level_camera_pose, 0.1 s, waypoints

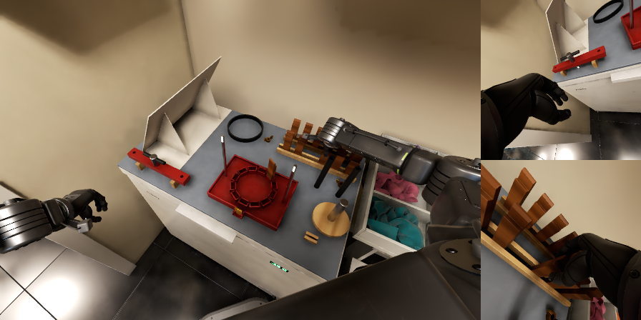R 323 617 516, 12 99 -7, 48 0 88, 27, tips 13 19 105, 20 59 106, 5 59 106, -8 34 56, -18 32 50. L -363 528 233, 0 100 0, 11 0 -99, 14, tips 12 -26 104, 20 -53 105, 6 -53 106, -9 -33 56, -18 -33 50. Base. Head -17 52. Camera 721, 0 79 61, 100 0 0
R581654379512599493548500588027t500500500i500500500m500500500r500500500l500500500 L409632308500600500511500401014t500500500i500500500m500500500r500500500l500500500 B500500500 E500500

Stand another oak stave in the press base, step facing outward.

R581654379512599494548500588015t500506500i500494500m500494500l501500499 L409632308500600500511500401016t500501501l499500499 E501500
